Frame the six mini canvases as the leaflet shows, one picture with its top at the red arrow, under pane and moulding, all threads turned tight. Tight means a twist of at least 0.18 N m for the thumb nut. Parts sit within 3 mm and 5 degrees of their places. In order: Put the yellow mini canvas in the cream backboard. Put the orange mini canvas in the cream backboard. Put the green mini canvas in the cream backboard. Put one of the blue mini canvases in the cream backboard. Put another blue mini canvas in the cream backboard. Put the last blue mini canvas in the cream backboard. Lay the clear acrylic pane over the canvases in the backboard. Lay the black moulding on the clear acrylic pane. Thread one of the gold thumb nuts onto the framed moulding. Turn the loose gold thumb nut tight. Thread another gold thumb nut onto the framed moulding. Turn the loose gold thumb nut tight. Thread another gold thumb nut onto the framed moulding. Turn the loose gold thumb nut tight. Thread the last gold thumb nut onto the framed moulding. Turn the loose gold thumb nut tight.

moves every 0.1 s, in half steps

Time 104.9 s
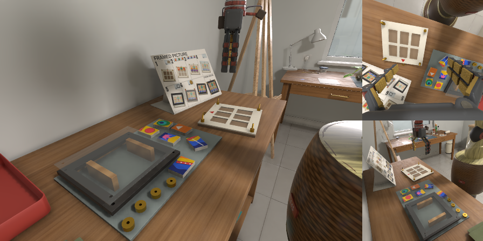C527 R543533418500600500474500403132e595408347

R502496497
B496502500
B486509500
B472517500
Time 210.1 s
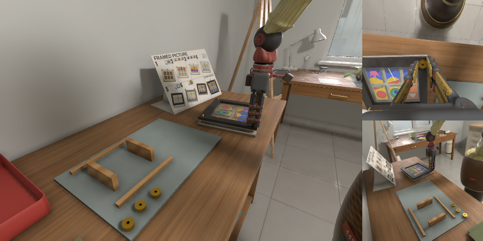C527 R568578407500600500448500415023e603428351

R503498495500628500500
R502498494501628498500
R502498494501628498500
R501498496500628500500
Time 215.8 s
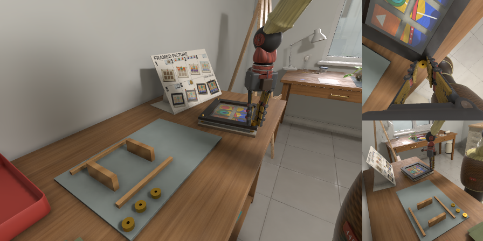C527 R568578406500600500599500511023e603428351

hold
R501496498502550501500
R501496498502600501500
R501496498500626500500
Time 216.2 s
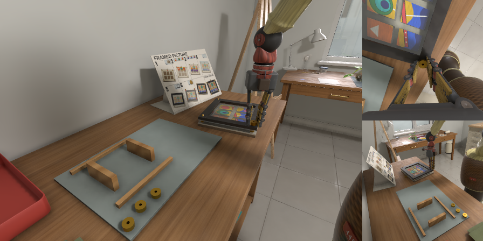C527 R568578407500600500598500478023e603428351

R501496498500626500500
R502496497501628498500
R502496497501628498500
R502496497500628500500
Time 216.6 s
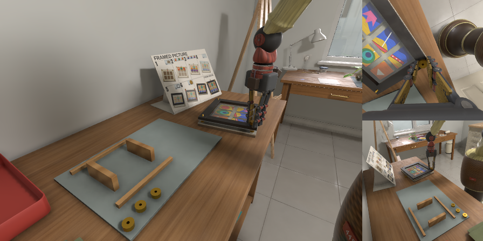C527 R568578407500600500544500410023e603428351

R502496497500628500500
R503496495500628500500
R502496494500628500500
R502496494500628500500
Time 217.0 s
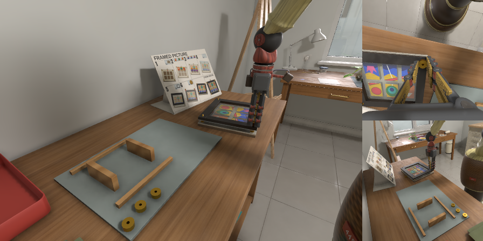C527 R568578407500600500457500410023e603428351

R502496494500628500500
R501496496500628500500
R501496496500628500500
R501496496500628500500
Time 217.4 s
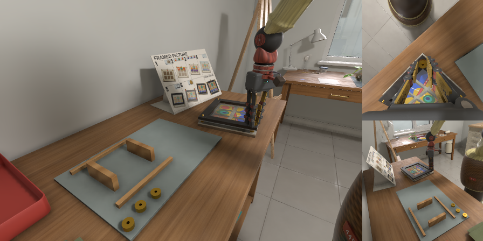C527 R568578407500600500403500477023e603428351

R499496494500628500500
R499498494500626500500
R499498494500626500500
R499498497500628500500
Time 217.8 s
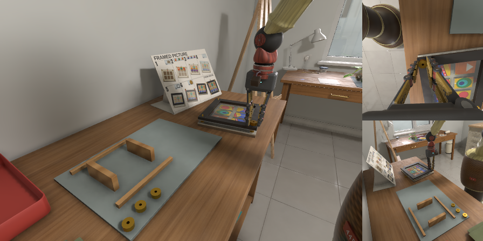C527 R568578407500600501421500562023e603428351

R499498497500628500500
R499498497500628500500
R499498497500628500500
R499498497500628500500
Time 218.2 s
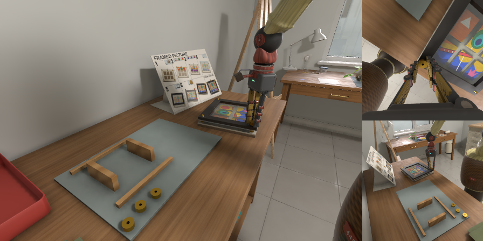C527 R568578406500600500500500600023e603428351

R501498498500620500510
R501498498500578500508
R501498498500532500500
hold
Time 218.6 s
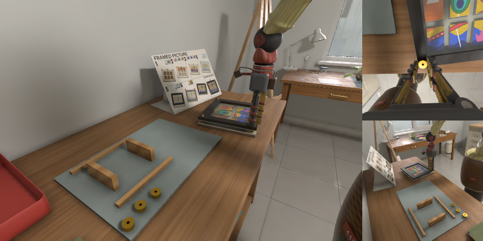C527 R568578406500600500554500584026e603428351

R501496498
hold
hold
hold
R501498498500452500500
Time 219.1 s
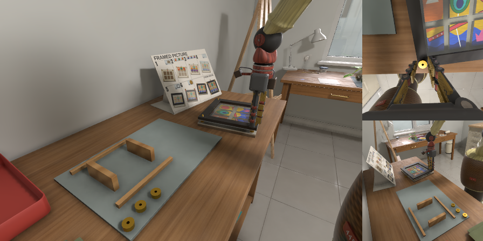C527 R568578406500600500554500584031e603428351

R501498498500404500500
R501498498500380500500
R499496497499378502500
R499496497499378502500
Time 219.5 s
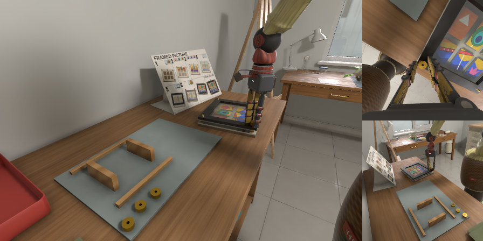C527 R568578407500600500483500598031e603428351

R501496498499378502500
R502498497500378500500
R502498497500378500500
R501496498499378502500
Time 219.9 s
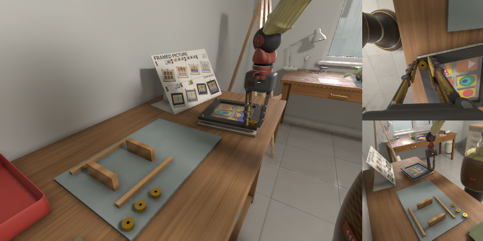C527 R568579406500600500414500551031e603428351

R503496499499378502500
R503496499499378502500
R502498497500378500500
R499496497502378501500
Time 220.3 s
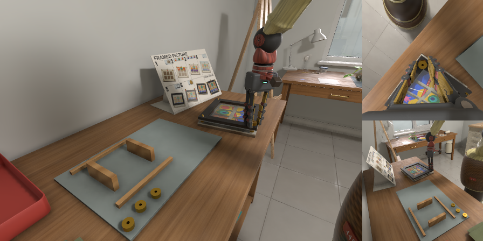C527 R568579407500600500405500468031e603428352

R499496497502378501500
R501496498500378500500
R502496497500378500500
R501498498500378500500
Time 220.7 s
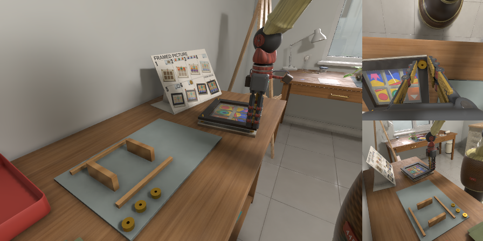C527 R568578406500600500462500407031e603428351

R501496498499378502500
R501496498500378500500
R501496498500380500500
R502498497500378500500
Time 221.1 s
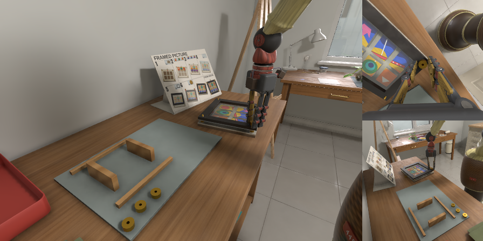C527 R568578407500600500545500411031e603428351

R502498497499378502500
R502496497499378502500
R501496498500386500488
R501496498500426500500
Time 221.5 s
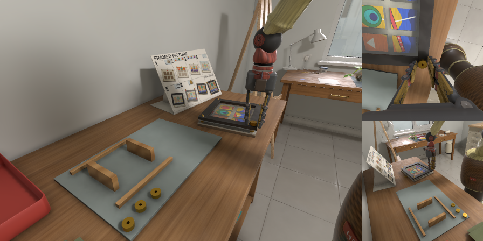C527 R568578407500600500597500475031e603428352

R501498498500470500500
Re504510491
hold
hold
